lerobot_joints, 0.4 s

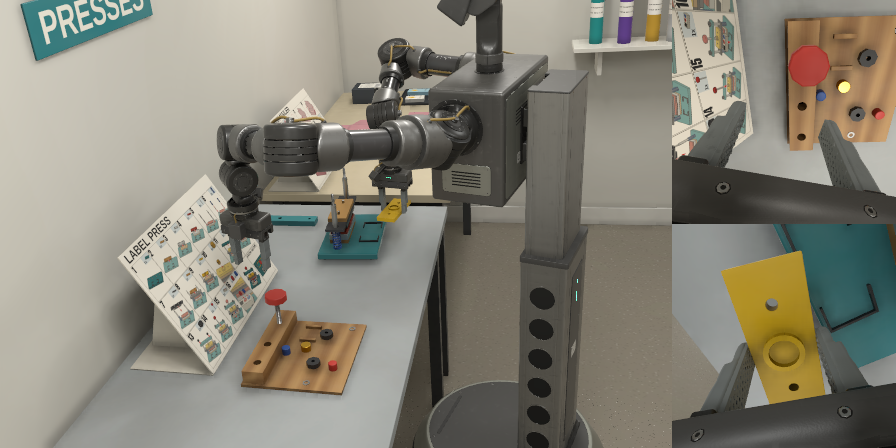R joints 96 13 -119 123 -63 -10 102, 387 -118 874, 0 0 -100, 100 8 0, 54. L joints 125 66 -131 107 -78 11 38, 440 501 1002, 0 -1 -100, -100 -2 0, 67. Torso joints 758. Base. Camera -508 1626 1759, 48 -76 -43, -86 -49 -9
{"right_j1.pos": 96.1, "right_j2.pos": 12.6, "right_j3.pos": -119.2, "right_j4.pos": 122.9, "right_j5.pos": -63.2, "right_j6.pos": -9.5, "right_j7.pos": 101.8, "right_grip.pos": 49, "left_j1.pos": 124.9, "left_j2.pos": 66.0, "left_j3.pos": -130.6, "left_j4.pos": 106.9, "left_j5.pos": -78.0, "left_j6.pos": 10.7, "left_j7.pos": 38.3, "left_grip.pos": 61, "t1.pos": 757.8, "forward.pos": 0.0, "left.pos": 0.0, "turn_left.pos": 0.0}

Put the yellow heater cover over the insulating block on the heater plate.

{"right_j1.pos": 101.6, "right_j2.pos": 6.6, "right_j3.pos": -115.8, "right_j4.pos": 103.3, "right_j5.pos": -63.8, "right_j6.pos": 5.6, "right_j7.pos": 80.9, "right_grip.pos": 40, "left_j1.pos": 125.0, "left_j2.pos": 66.0, "left_j3.pos": -130.6, "left_j4.pos": 106.8, "left_j5.pos": -78.0, "left_j6.pos": 10.7, "left_j7.pos": 38.1, "left_grip.pos": 61, "t1.pos": 757.7, "forward.pos": 0.0, "left.pos": 0.0, "turn_left.pos": 0.0}
